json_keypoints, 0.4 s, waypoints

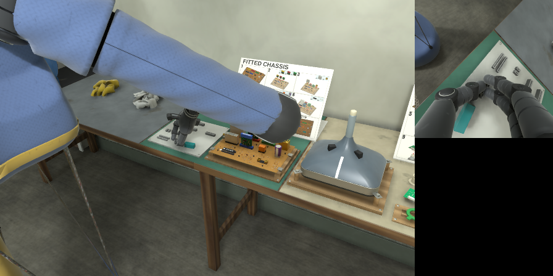R 644 88 791, -3 53 -85, 67 64 38, 0, tips 0 -7 175, 15 8 177, -15 10 178. Base. Camera -98 -829 1520, 60 60 -53, 67 -74 -6
{"arm": {"points": [647.8, 24.5, 893.1, 637.5, 81.7, 787.7, 650.9, 94.5, 795.2], "thumb": [0.0, -7.4, 174.7], "index": [15.2, 8.3, 177.3], "middle": [-15.2, 10.3, 177.8]}, "base": [0.0, 0.0, 0.000]}

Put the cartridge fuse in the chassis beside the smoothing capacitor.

{"arm": {"points": [648.6, 24.2, 901.3, 638.1, 81.3, 795.7, 651.6, 94.2, 803.3], "thumb": [0.0, -2.2, 172.9], "index": [15.2, 4.7, 175.6], "middle": [-15.2, 1.8, 174.5]}}
